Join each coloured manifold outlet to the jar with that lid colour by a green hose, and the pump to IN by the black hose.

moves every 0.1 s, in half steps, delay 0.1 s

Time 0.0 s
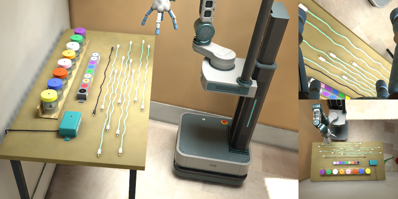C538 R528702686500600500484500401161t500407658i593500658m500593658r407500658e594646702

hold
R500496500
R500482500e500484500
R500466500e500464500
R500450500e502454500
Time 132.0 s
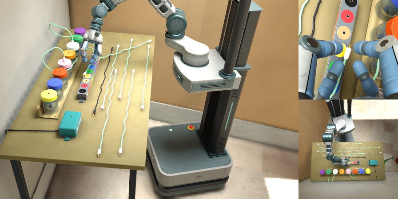C538 R435731629483579441415518549030t500475657i525500657m500525658r476500658e504642675

R489508511470534456500
R487510511472532456500
R487514511477526460500
R487518511481520465500
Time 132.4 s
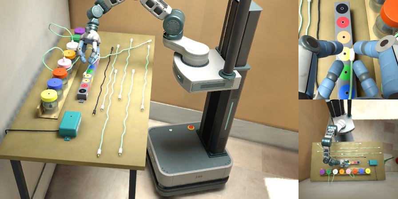C538 R432732631491570429439553559030t500475657i525500657m500525658r476500658e494651681

R492512507488512481500
hold
hold
R500500498500500500500
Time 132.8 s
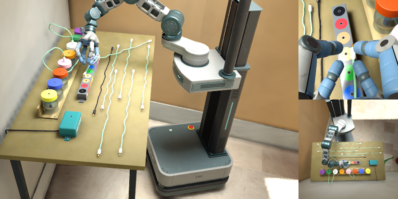C538 R431734632494566425450563559030t500475657i525500657m500525658r476500658e489658683

hold
hold
R500500500
R498504498
R495516490
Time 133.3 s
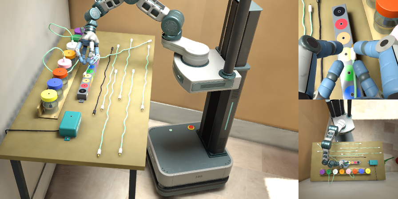C538 R431734632494566425450564559030t500475657i525500657m500525658r476500658e489658683

R492530481
R492542475500502500500
R492544475
R497540482
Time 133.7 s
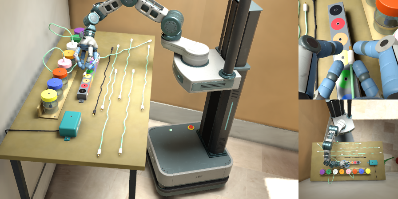C538 R430741628494566425451564559030t500475657i525500657m500525658r476500658e487661681

R497530490
R500516498
hold
Rr499500500
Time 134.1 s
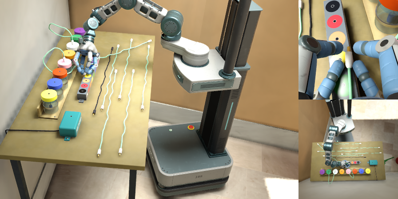C538 R429746626494566425451564559030t500475657i525500657m500525658r476500657e485664680

hold
hold
hold
R500504500t500507500i493500500m500493500r506500500
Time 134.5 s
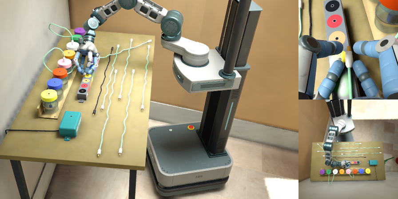C538 R429746626494566425451563560030t500475657i525500657m500525658r476500657e485664680

R500506500t500501499i498500499m500497499r502500499
R498506500t500504498i493500497m500492497r507500497
Rt500506497i490500496m500489495r510500496
R500504498t500506498i491500497r509500497
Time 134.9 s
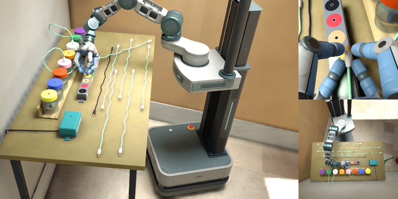C538 R429746626494566425451564560022t500480656i519500656m500520657r481500656e484664680

R500500498
R502490500t500501500
R506478500
R514460499
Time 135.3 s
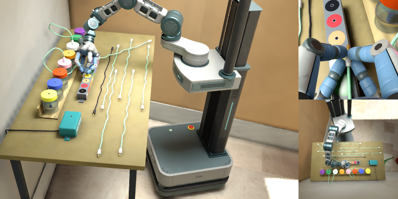C538 R429745626494566425451563560016t500484654i512500653m500519657r482500656e485664680

R518450499
R514464499
hold
hold
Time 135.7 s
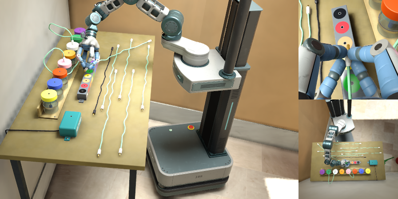C538 R432738626493566425451563560016t500484655i512500653m500519657r482500656e488657680

hold
hold
hold
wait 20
R500480500
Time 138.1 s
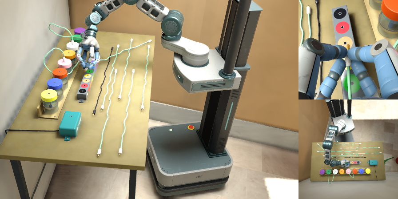C538 R432738626494566425451563560016t500484655i512500653m500519657r482500656e488657680

R502464500502498504500
R508462497510490521500e534460495
R514472495519480541500e551448490
R518484497526472550500
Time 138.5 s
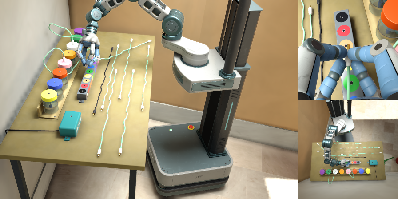C538 R433732625490568428442555560016t500485655i512500653m500519657r482500656e492653679

R520496496530470552500
R520502494532470550500
R522500496534468547500
R520498496534466547500
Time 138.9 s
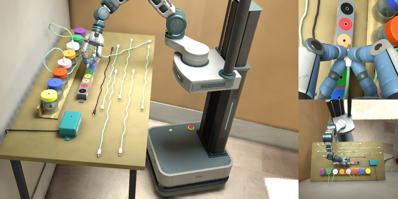C538 R437731625478577440416517552016t500485655i512500653m500519657r482500656e504642675

R518500497536466545500
R518500497538466543500
R518500497539466541500
R518500497541466539500
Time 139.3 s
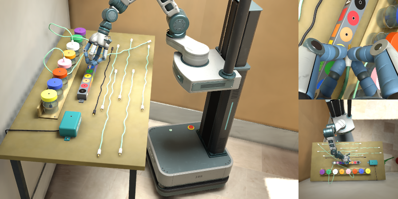C538 R440732624465582454407477529016t500485655i512500653m500519657r482500656e514635670

R518500497543466539500
R518502495545466537500
R513506493545466535500
R503510492547466532500
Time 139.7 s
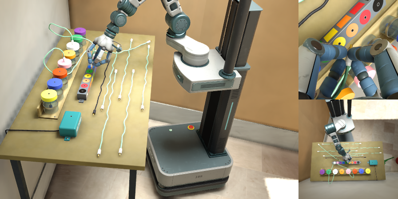C538 R443732624453583469414449495015t500485655i512500653m500519656r482500656e523630665

R493512492549466530500
R488512495550466528500
R486514495550468526500
R486516495552468524500e484516449
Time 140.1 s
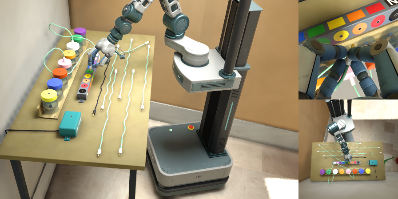C538 R441734624441579484433441455015t500485655i512500653m500519656r482500656e524630658

R486520495552470522500e482522445
R486528497535480515500e476522454
R488532497517492509500e475524464
R492522499506498504500
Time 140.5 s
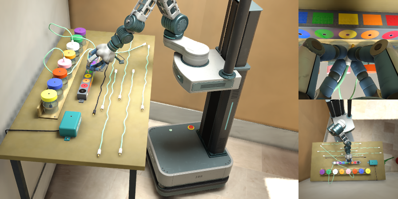C538 R438739623433574496450451429015t500485655i512500653m500519656r482500656e520633648

hold
hold
hold
hold
R498510502509500509500
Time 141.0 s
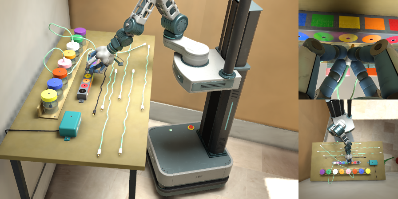C538 R438741623432573497451452427015t500485655i512500653m500519656r482500656e518635645

R496518502516500519500
R496516496511498515500
R498510498
R500510502
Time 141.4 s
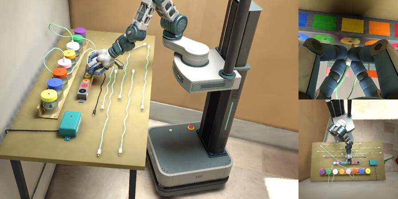C538 R437743623426568501455453424015t500485655i512500653m500519656r482500656e516639639

R500512502
hold
R502506500r508500497
hold
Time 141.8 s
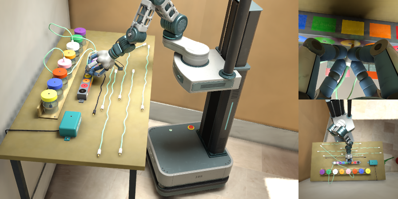C538 R437744623426567501456452424015t500485655i512500653m500519656r482500656e515640638

hold
hold
R500498498t500501500
R500492500
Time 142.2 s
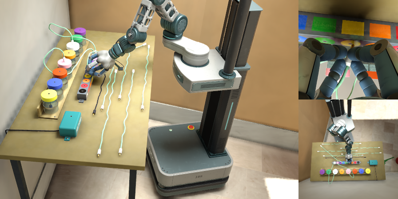C538 R437744623425567501456452424015t500485655i512500653m500519656r482500657e515640638

R500490504
R501494510
R501502508i499500500
R500508504m500491496
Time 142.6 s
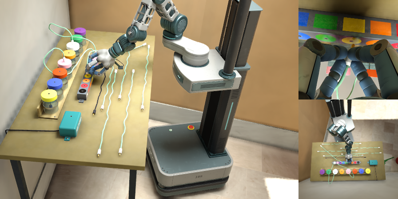C538 R437743624426567501456453424014t500485655i512500653m500519656r482500657e516639639

R500510500m500491497r508500496
R500510500
hold
R502506500m500491496
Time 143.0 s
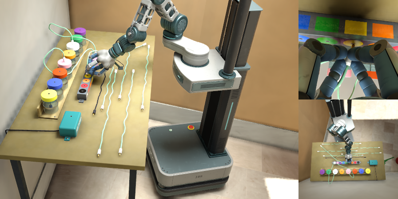C538 R437744625426567501456453424014t500485655i511500653m500519657r482500657e515639639

hold
hold
hold
hold
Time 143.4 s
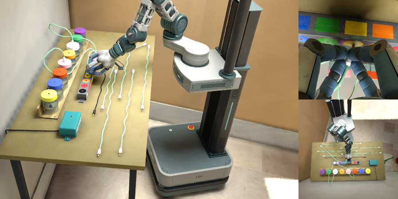C538 R437744625425567501456452424014t500485655i511500653m500518657r482500657e515640639

R500498500
R500492500
R502492502
R504494502
R504500502
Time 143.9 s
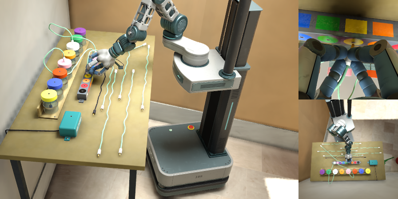C538 R437743625426567501456453424014t500485655i511500653m500518657r482500657e516639640

R500506500
R500510500
R500510500
hold
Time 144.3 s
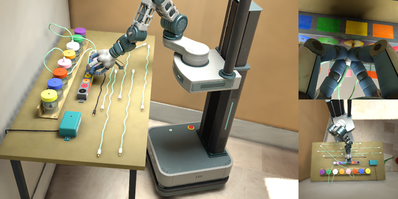C538 R438744625426567501456453424014t500485655i511500653m500518657r482500657e516639639

R500504500
hold
R500504500
hold
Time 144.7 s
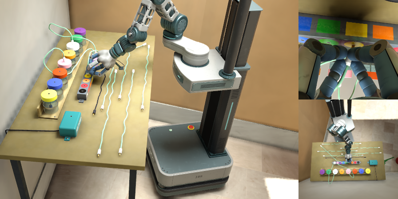C538 R438745625426567501456453424014t500485655i511500653m500518657r482500657e516639639

hold
hold
hold
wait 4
R498504500503502484500t500507497i491500495m500482491r518500491
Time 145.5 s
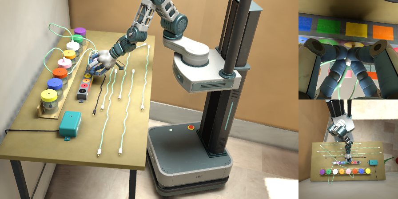C538 R438745625426567501456453424014t500485655i511500653m500518657r482500657e516639639

R496502498503502468500t500515492i479500486m500469481r530500481
R496502498503500458500t500519488i473500480m500463474r537500474
R498504500501498460500m500463473r536500473
R500512500502498472500t500517489
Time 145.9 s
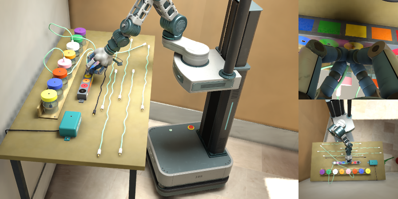C538 R437744625441581503447463424009t500489653i506500651m500517656r484500656e515636643

R502520500m500463473r536500474
R506528498
R506532500
R506536500
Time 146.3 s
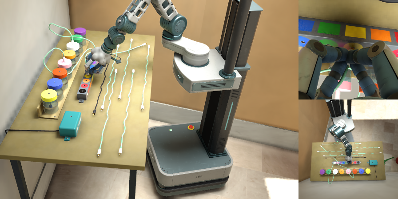C538 R437745625446584503445467424009t500489653i505500651m500517656r484500656e513636645

R506542500
R508542499
R508542499
hold
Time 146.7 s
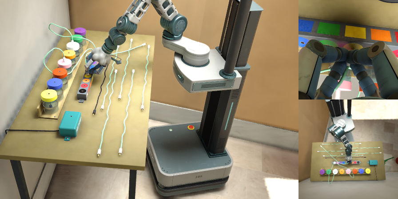C538 R437745625444583502445465424009t500489653i505500651m500517656r484500656e513636644

hold
R506546500
R508548499
R508550499
Rm500463474
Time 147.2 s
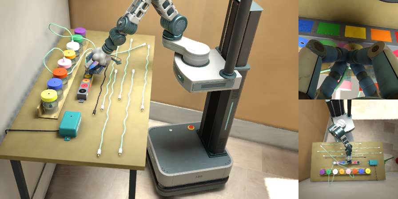C538 R437745625444583502445465424009t500489653i505500651m500517656r484500656e513637644

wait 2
R506544500
R502526500t500514491i481500486m500467478r532500478
R498506498t500502498i497500497m500483491r516500491
R496502498t500490503i514500505m500502500r498500500
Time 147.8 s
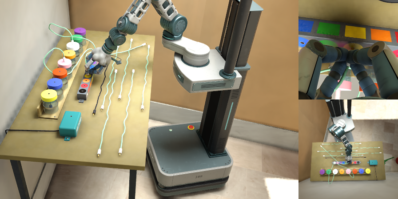C538 R437745625445583502445466424009t500489653i505500651m500517656r484500656e513636644

R496504500500500494500t500487504i519500506m500507501r492500501
R498502498496502494500i516500506m500508502r491500502
R498500496494502494500m500507501r492500502
R498496494492504497500m500503501r494500502
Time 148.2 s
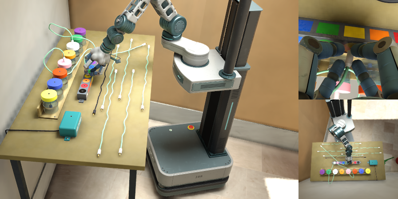C538 R436745624448586502444468424027t500477657i521500656m500523657r478500657e512636645

R498494494492504497500m500500499r496500501
R498496496494502496500m500499500
hold
Rm500499500r499500500
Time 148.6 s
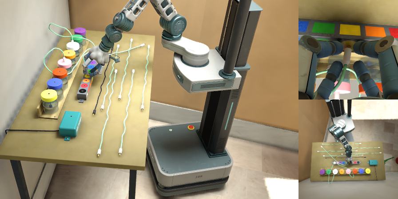C538 R436744623450587499441465427031t500476657i524500658m500525657r473500658e512636646

Rr501500500
hold
R500502498t500511501i488500500m500488500r513500500
R500504498t500511500r513500499
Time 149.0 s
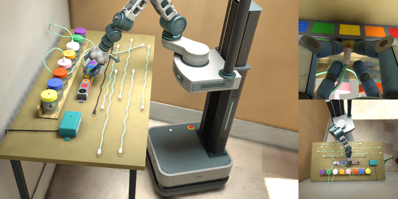C538 R436744623451587498441465427029t500476657i524500658m500524657r474500658e512636647

R500506498t500504500i497500499m500496500r505500499
R502508498t500509495i486500493m500486493r516500492
R504512496500500500500t500517490i474500484m500473483r530500483
R503514492t500525484i464500474m500461472r542500471
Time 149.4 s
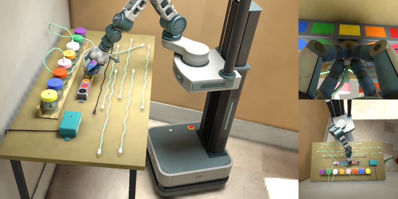C538 R436745623450587498441465427008t500488655i510500655m500516657r481500658e512636646

R505516490t500524483i465500471m500459467r545500466
R505520492t500523484
R504522494m500460468
R504526496
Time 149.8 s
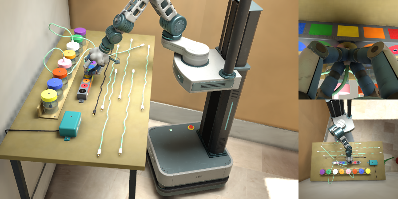C538 R436745622449586499441464428005t500490654i508500654m500514656r482500657e511636645

R504530496
R504526496
R504528496
hold
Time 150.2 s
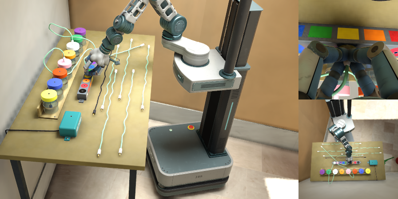C538 R436747622448586499441464428005t500490654i508500654m500514656r482500657e511637645

hold
R504516494
R504504494
R504496494
R504494494
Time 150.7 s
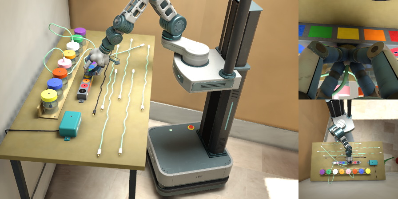C538 R436746622449586499441464428005t500490654i508500654m500514656r482500658e511637645

R504496496
R504500496
R504502496
hold
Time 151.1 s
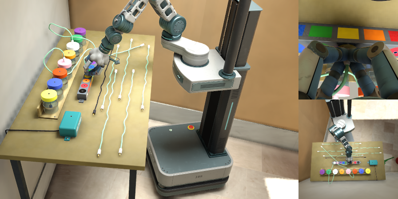C538 R436746622450587499441465427005t500490654i508500654m500514656r482500658e511637645

hold
R500502496t500520486i470500476m500464472r540500470
R500498498t500507495i487500490m500480487r524500485
R514486497t500491501i508500501m500502498r502500497
R534472499t500486503i517500504m500510501r493500500
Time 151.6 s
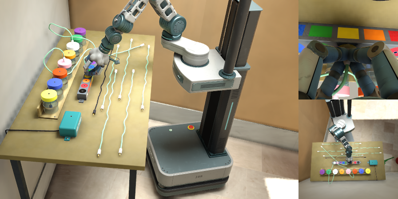C538 R436746622450587499441465427007t500489654i509500654m500515656r482500658e511637645

R567454509502496506500m500511501r493500499e569468533
R590448525505494510500r494500500e588458543
R597456555509490513500i504500501m500503501r498500500e593460555
R591470579515488513500e589468561
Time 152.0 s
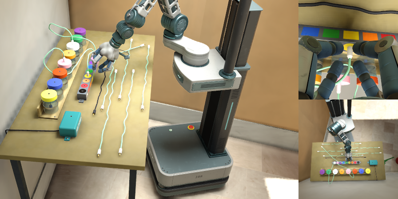C538 R450737625446584499445464425030t500476657i524500657m500525657r475500657e523630651

R578480602521486508500e586482571
R567486613524484502500e582492574
R558490620527484492500e578496568
R550490620531484482500e565498557
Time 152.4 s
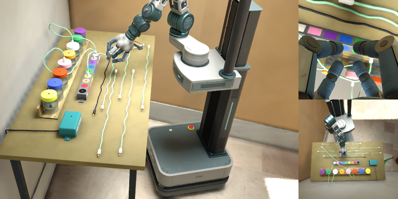C538 R466733646442581505455473415030t500476657i524500658m500525658r475500657e541626665

R543492619532486469500
R537496617533486459500
R533500610532488449500
R530500604532490445500
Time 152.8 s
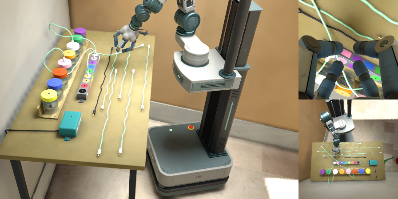C538 R476732671461590519463503407030t500476657i524500658m500525658r475500657e551625675

R528502596529492441500
R523506590527492440500
R521510587525494438500
R521512583523498436500
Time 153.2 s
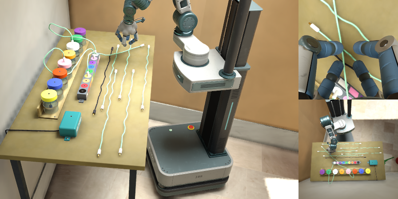C538 R483732692498594535477534409030t500476657i524500658m500525658r475500657e541627675

R523516582521498436500
R525522582521500436500
R527530584521500436500
R528540580519500440500
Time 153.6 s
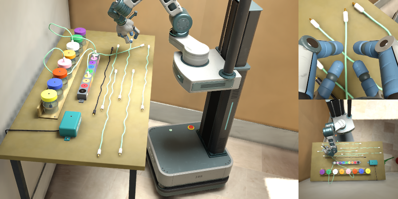C538 R489735709537580547498551414030t500476657i524500658m500525658r475500657e517636672

R527546564516500453500
R523544542511500467500
R514528521507500483500
hold
